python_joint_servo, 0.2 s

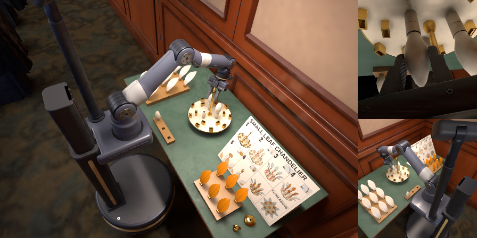R joints -2 65 48 -9 94 -18, 575 -20 129, -45 -16 -88, 36 -93 -1, 33. Torso joints 559. Base. Camera -55 -752 1096, 31 55 -78, 88 -48 1
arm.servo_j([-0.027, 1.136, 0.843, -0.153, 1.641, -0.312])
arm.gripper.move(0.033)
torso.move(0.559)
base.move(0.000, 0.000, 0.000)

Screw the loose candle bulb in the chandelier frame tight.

arm.servo_j([0.041, 1.152, 0.815, -0.001, 1.675, 0.006])
arm.gripper.move(0.021)
